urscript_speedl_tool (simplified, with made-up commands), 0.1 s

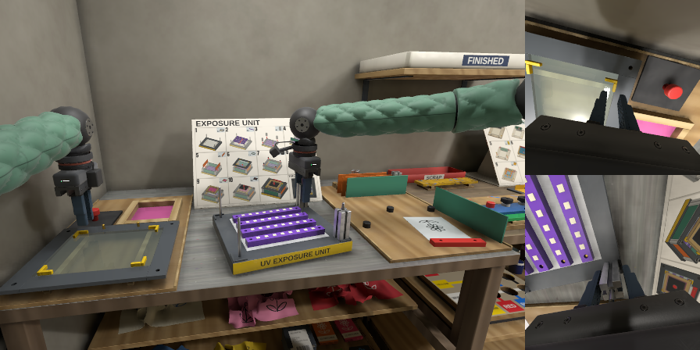R 116 290 783, 0 100 0, -33 0 95, 36. L -412 280 609, -1 100 0, -17 0 99, 20. Base. Camera 353, 0 28 96, 100 0 0

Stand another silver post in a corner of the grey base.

right: speedl(in_tool([0.001, 0.007, -0.083, 0.00, 0.00, 0.00]), a=5)
right: rq_move(172)
left: speedl(in_tool([0.000, 0.000, 0.000, 0.00, 0.00, 0.00]), a=5)
left: rq_move(208)
set_base([0.000, 0.000, 0.00])
